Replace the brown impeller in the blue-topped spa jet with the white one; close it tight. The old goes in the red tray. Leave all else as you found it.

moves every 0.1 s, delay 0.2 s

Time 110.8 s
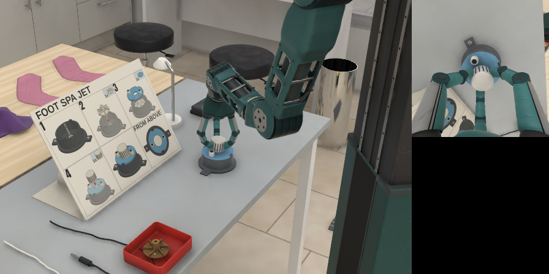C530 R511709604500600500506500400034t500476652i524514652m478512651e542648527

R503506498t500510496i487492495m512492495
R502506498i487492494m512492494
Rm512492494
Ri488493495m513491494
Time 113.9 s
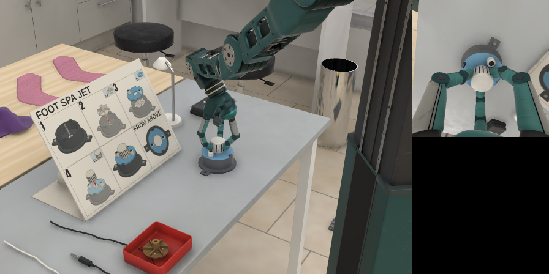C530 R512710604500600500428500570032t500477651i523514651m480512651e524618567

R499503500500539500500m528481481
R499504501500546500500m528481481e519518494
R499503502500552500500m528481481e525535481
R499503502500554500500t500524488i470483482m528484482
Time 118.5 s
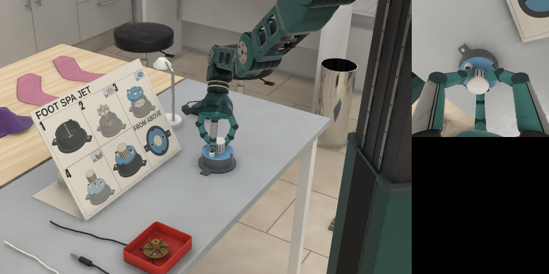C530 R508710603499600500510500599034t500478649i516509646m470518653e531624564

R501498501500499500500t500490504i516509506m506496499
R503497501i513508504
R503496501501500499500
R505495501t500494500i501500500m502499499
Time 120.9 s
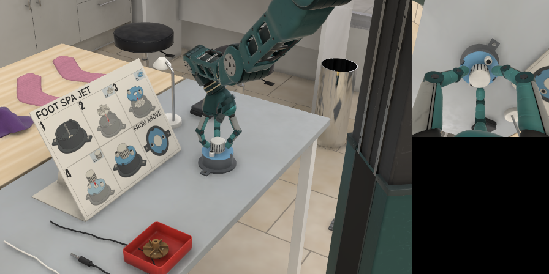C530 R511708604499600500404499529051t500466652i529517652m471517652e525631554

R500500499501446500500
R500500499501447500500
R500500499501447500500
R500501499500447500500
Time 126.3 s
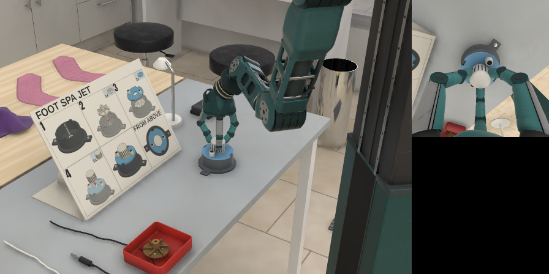C530 R511708604500600499580500440035t500474652i522513652m477513652e545647531

hold
hold
R500500499501500500500
Rt500519491i477486487m523485487
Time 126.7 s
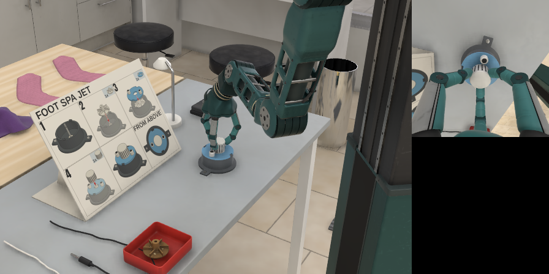C530 R511708604499600500568500427035t500474652i522513652m477513652e545648529

Rt500507498i492495497m508495497
Rt500499500i500500501m499500500
Rt500499500i501501500
Rt500499500i501501500m499501500
R499500500t500499500i502501500m498501500
Rt500495500i504503500m495503500
Rt500494500i505503500
Rt500496500m497502500
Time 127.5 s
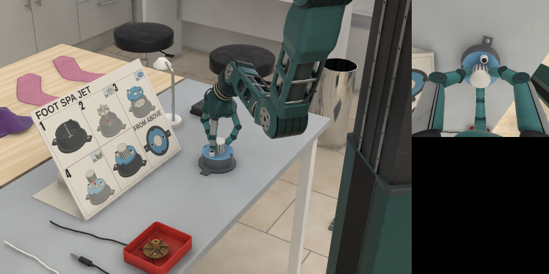C530 R511708604499600500568501427041t500471653i525514652m475515652e545648528

hold
R501500500500498500500
R501500500500487500500
R500500500500473499500
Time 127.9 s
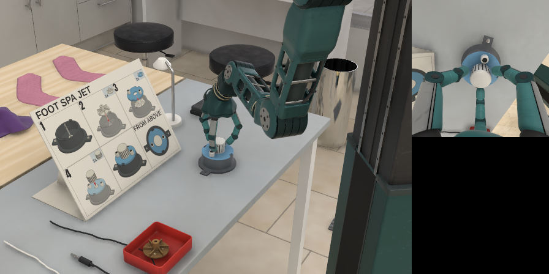C530 R511708604499600500569501427051t500466653i529517652m471517652e545648528

R500500500500460499500
R500499501500452500500
R500499501500448501500
R500500501500447501500
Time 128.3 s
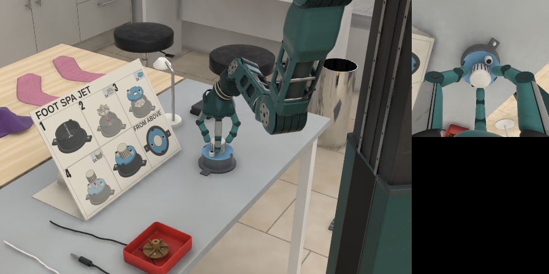C530 R511708603501600500594500465051t500466653i530517652m471517652e545646535

R500500501500447500500
R500499501500448500500
R500499500499448500500
R500500500499448499500
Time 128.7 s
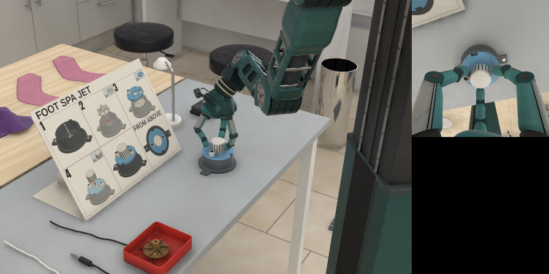C530 R511708604500600501591500542051t500466653i530517652m471517652e542639549

R499500501500447499500
R499499500500448500500
R499499500500448500500
R499499500500447500500
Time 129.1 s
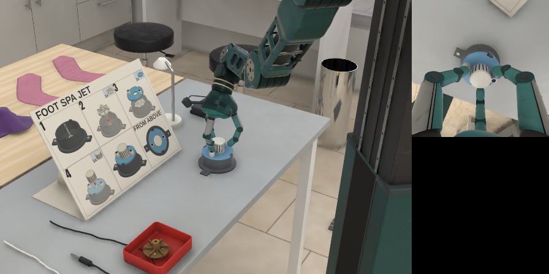C530 R511708604500600500535500594051t500466653i530517652m471517652e535628561

R499499500500447500500
R499500499500448499500
R500500499501448499500
R499500500501448500500
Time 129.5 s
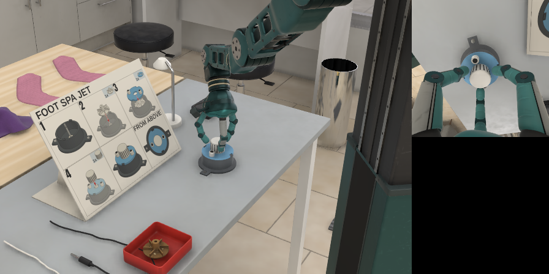C530 R511708604499600500459500591051t500466653i530517652m471517652e527621565

R500500499500448500500
R500500499501447500500
R500500499501448500500
R500500499501448499500
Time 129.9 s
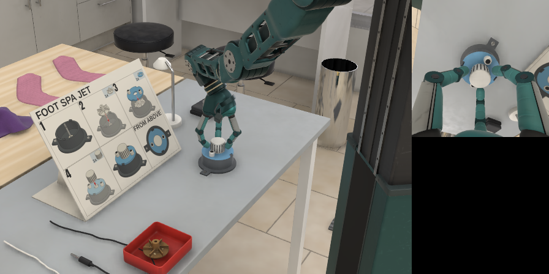C530 R511708604499600499407499536051t500466653i530517652m471517652e526631553

R500501500501448499500
R500501499501447500500
R500500499500447500500
R500500499500448500500
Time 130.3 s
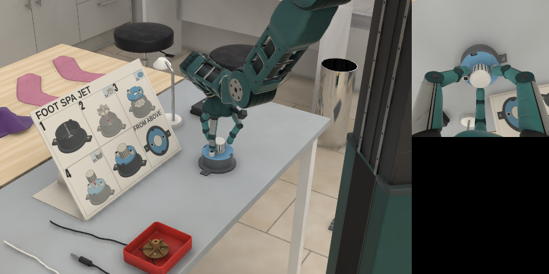C530 R511708604500600500405500469051t500466653i530517652m471517652e529639543

R500500499501448501500
R501500499501449501500
R501500500501456500500
R500500501501465500500
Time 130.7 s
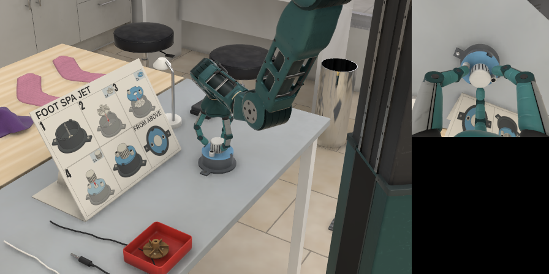C530 R511708603500600499464499407051t500466653i530517652m471517652e539647529

R500501500500480501500
hold
hold
hold
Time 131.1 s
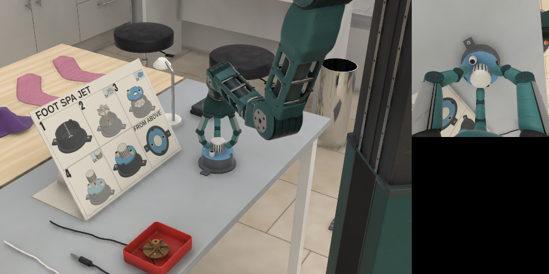C530 R511708604499600500505500400051t500466653i530517652m471517652e542648527

hold
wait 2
R501499500t500505500i496498500m504498500
hold
R501499500t500505500i496498500m504498500
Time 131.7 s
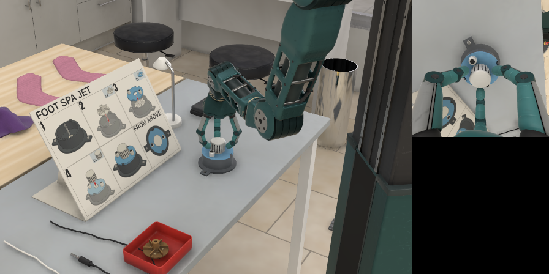C530 R511708604499600500505500400050t500467653i529517652m471517652e542648527

Rt500505500i496498500m504498500
Rt500505500i496498500m504498500
Rt500501500i496498500m501499500
Ri496498500m499500500
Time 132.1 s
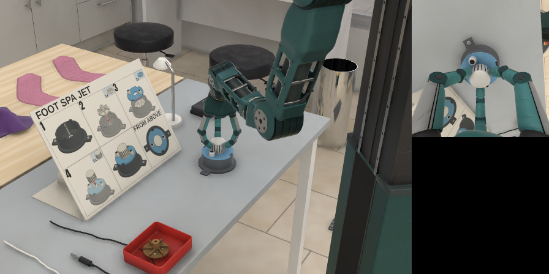C530 R511708604499600500505500400040t500472653i524514652m475514653e542648527

R500500499500502499500t500507498i494497498m507496498
R500500499500513500500t500517493i483490492m519489491
R500500500500527500500t500522491i478488488m525485487
R500500499500540500500t500522490i477487487m525485486
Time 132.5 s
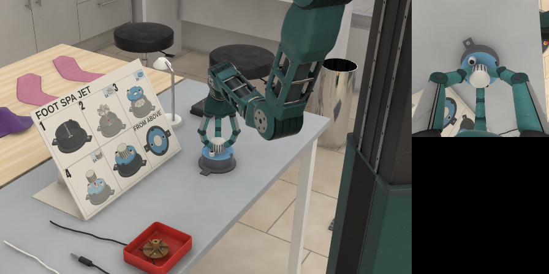C530 R511708604499600500497500400037t500473653i522513652m476514652e541648527

R500500499500548500500t500520492i480488489m523486488
R500500500499552500500t500521491i478487488m525485487
R500500500499553500500t500523489i476486485m528484484
R500500500500553499500t500525488i473484483m530482482
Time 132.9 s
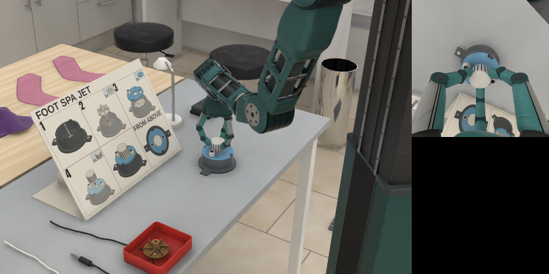C530 R511708603499600500436499423035t500474652i521512652m476514652e535645534

R500500501499553499500t500526487i471483482m532481480
R500500501499553500500m532481480
R500500501499552500500m531481480
R500500501499552500500
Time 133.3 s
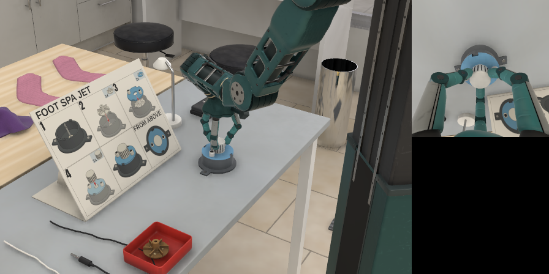C530 R511708603500600500400500492035t500475652i521512652m476514652e528636547

R501500501500553501500
R501500501500553501500
R501500501499553501500
R502500501499553501500
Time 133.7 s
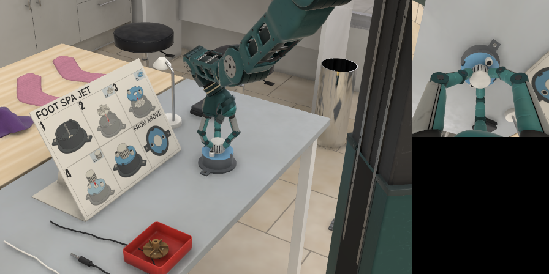C530 R511708603500600501423499564035t500475652i521512652m477514652e525626559

R502500501499553501500
R502500501500554501500
R502500501500554501500
R503500500500553501500
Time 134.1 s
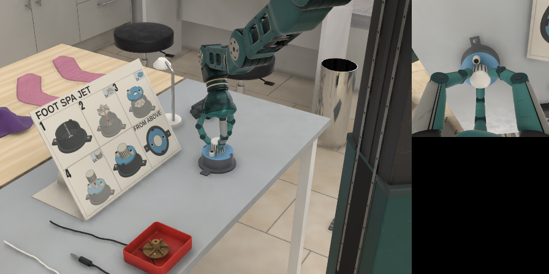C530 R511708603501600500491500600035t500475652i521512652m477513652e530623564

R503500500500553501500
R503500500501554501500
R503500500501554501500
R503500499501553501500m530481481
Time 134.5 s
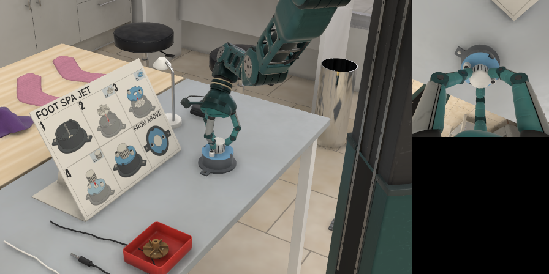C530 R511708604501600500564500577035t500475652i522512652m477513652e539634556

R503500499500553501500
R503500499500554501500
R502500498501554500500
R502500498501554500500
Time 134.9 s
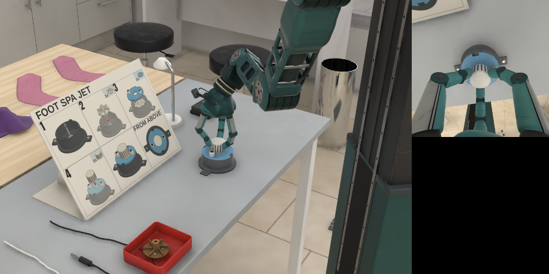C530 R511708604500600499600500510035t500475652i521512652m477513652e544643542

R502500498501552500500m530481481
R502500498501545500500m530481481
R501500498501535500500i471484482m530481481
R501500498501520501500m530481481
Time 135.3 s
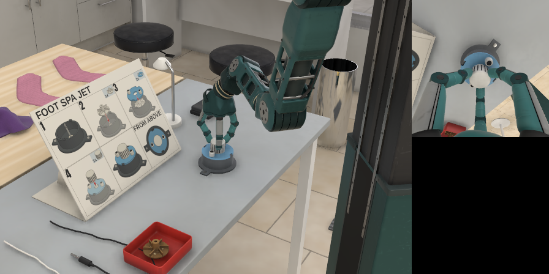C530 R511708604500600499580499440035t500475652i521512652m477513652e545647531

Rm530481481
R501500499501502500500m530481481
Rm530481481
Rm530480481
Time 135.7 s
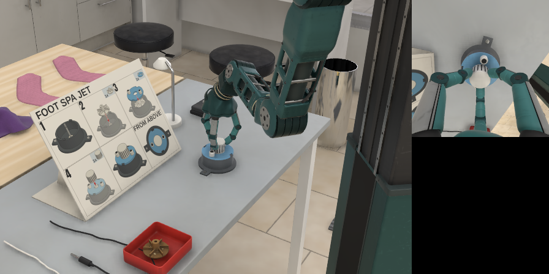C530 R511708604499600499568500427035t500475652i521512652m477514652e545648529

Rt500520491i477487487m524485487
Rt500507498i492495497m509494497
Rt500499500i501500500m499500500
Rt500499500
R500500499t500499500i501501500m499501500
Rt500499500i502501500m498501500
Rt500495499i505503500m495503500
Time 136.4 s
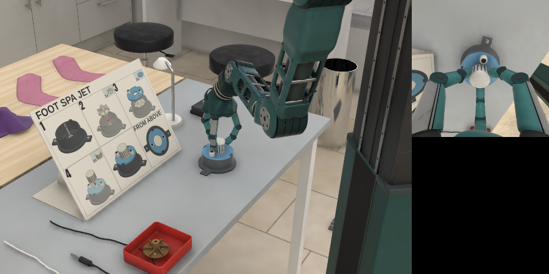C530 R511708604499600500568500426040t500471653i523513652m475514652e545648528

Rt500494499i506504500
Ri505503500m497502500
Rt500498500
R500500500500497500500
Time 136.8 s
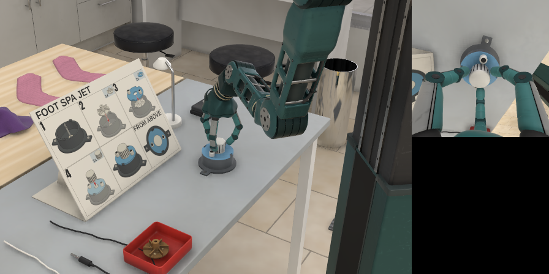C530 R511708603499600500568500426051t500466652i529517652m471517652e545648528

R500500500500486500500
R500500500500473500500t500501500
R500500500500460500500
R500499501500452500500
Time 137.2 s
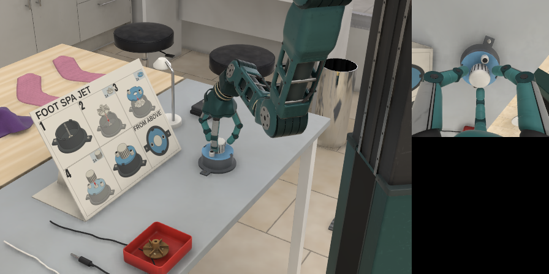C530 R511708603500600500581500442052t500466652i530517652m470517652e545648530

R500499501500448500500
R500500501500447500500
R500500501500447500500
R500500501500448500500
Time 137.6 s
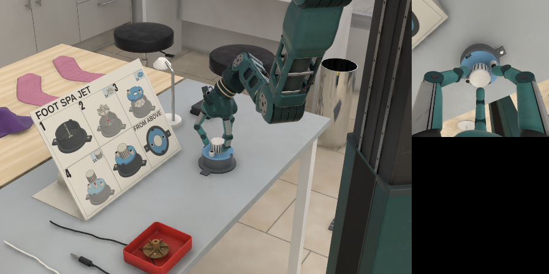C530 R511708603500600500599500513051t500466652i530517652m470517652e544643542

R500499501500448500500
R500499500499447500500
R499499500499447500500
R499500500500448500500
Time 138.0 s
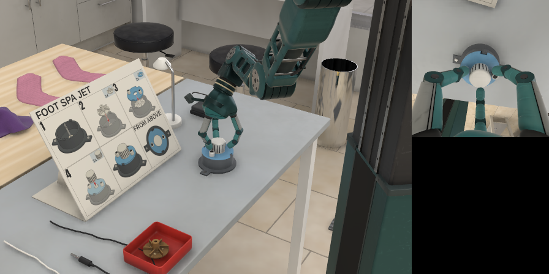C530 R512708604500600500561500579051t500466652i530517652m470517652e539634556

R499500500500448500500
R500499500500448499500
R500499500500448499500
R499500499500447500500
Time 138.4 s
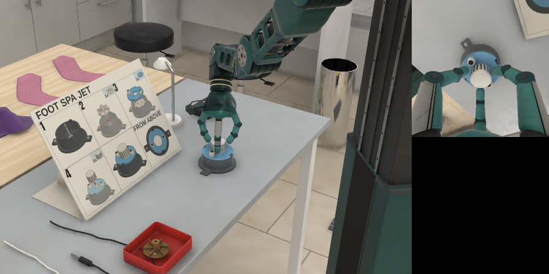C530 R512708604499600500488500599051t500466652i530517652m470517652e531623565

R499500500500447500500
R499500499501448500500
R499500499501448500500
R500500499501447500500
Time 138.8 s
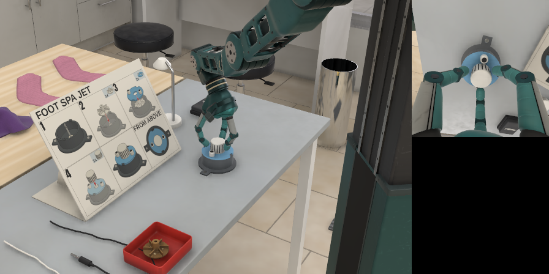C530 R511708604499600500421499562051t500466652i530517652m470517652e525626560

R500500500501447499500
R500500499501448499500
R500500499501448500500
R500500499500448500500
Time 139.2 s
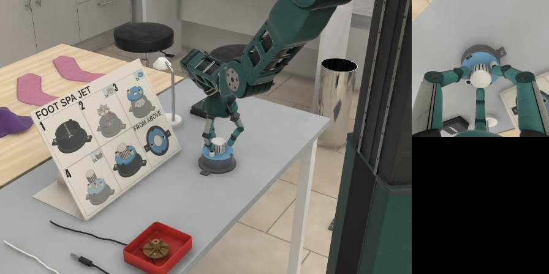C530 R511708604500600500401500488051t500466652i530517652m470517652e528637547

R501501499500447500500
R500501499501447500500
R500500499501448500500
R500500500501449501500
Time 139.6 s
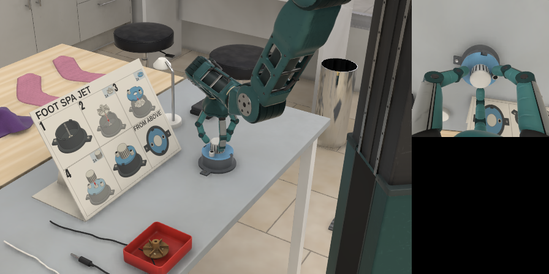C530 R511708603500600499438499421051t500466652i530517652m470517652e535645534

R501500500501456501500
R501500500501465500500
R500500500500480500500
hold
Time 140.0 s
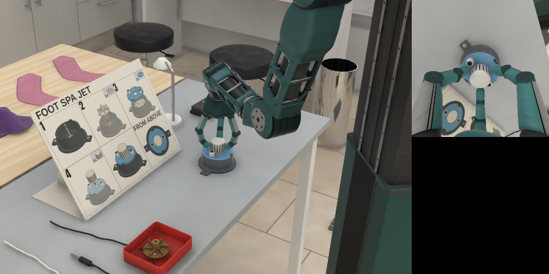C530 R511708604500600500499500400051t500466652i530517652m470517652e541648527

hold
hold
hold
hold
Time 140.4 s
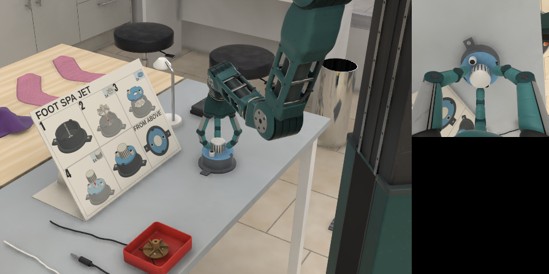C530 R511708604500600500505500400051t500466652i530517652m470517652e542648527

hold
Rt500504500i496498500m504498500
hold
Rt500504500m504498500
Rt500504500i496498500m504498500
Rt500504500i496498500m504498500
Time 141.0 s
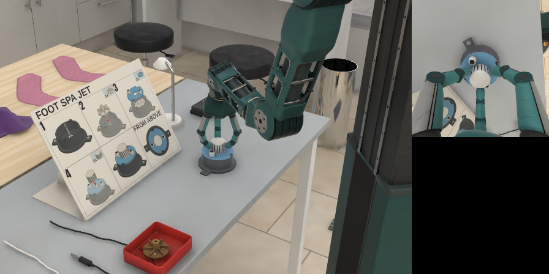C530 R511708604500600500505500400044t500470652i526515652m474515652e542648527

Rt500504500m504498500
Rt500499500i496498500m499500500
Rt500504498i495497498m506496497
Rt500514494i483490492m518489491
Rt500520492i478487488m524486488
R501500500500508500500
